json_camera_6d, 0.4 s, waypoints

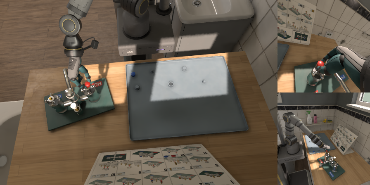R -204 -35 686, 33 54 77, -49 80 -35, 8, tips 13 25 104, 13 53 105, 5 38 53. Base. Camera 1600, -3 -41 -91
{"arm": {"position": [-0.204, -0.035, 0.686], "rotation": [0.808, 0.261, -0.529, -0.486, 0.802, -0.348], "gripper": 0.008, "thumb": [0.013, 0.025, 0.104], "index": [0.013, 0.053, 0.105], "middle": [0.005, 0.038, 0.053]}, "base": [0.000, 0.000, 0.000]}

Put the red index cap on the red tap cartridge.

{"arm": {"position": [-0.214, -0.035, 0.695], "rotation": [0.811, 0.257, -0.526, -0.481, 0.804, -0.350], "gripper": 0.000, "thumb": [0.014, 0.035, 0.101], "index": [0.014, 0.043, 0.102], "middle": [0.005, 0.038, 0.052]}, "base": [0.000, 0.000, 0.000]}
